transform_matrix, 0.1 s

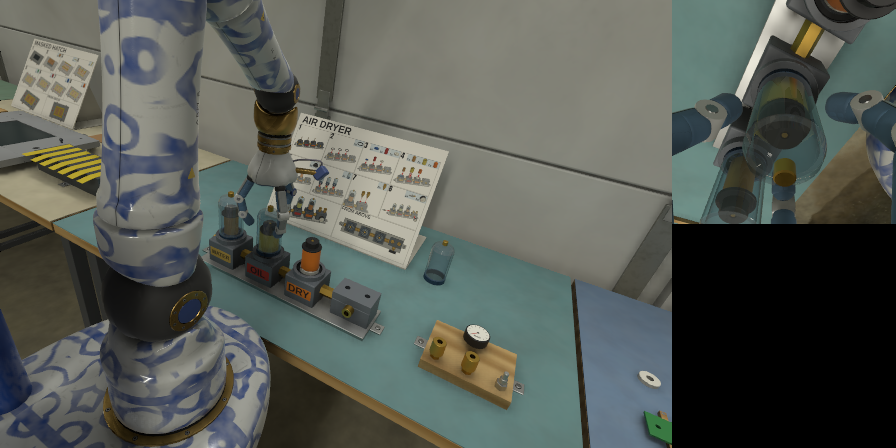R 376 83 141, 0 0 -100, -100 4 0, 62, tips 0 -39 146, 34 19 147, -34 19 146. Base. Camera -152 -301 510, 80 36 -48, 47 -87 13
matrix: -0.038 -0.999 -0.001 0.376 -0.999 0.038 0.005 0.083 -0.005 0.001 -1.000 0.141; gripper: 0.062; thumb: 0.000 -0.039 0.146; index: 0.034 0.019 0.147; middle: -0.034 0.019 0.146
base: 0.000 0.000 0.000

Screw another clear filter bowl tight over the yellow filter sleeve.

matrix: -0.041 -0.999 0.000 0.376 -0.999 0.041 0.007 0.083 -0.007 0.000 -1.000 0.141; gripper: 0.060; thumb: 0.000 -0.037 0.146; index: 0.031 0.018 0.147; middle: -0.032 0.018 0.146
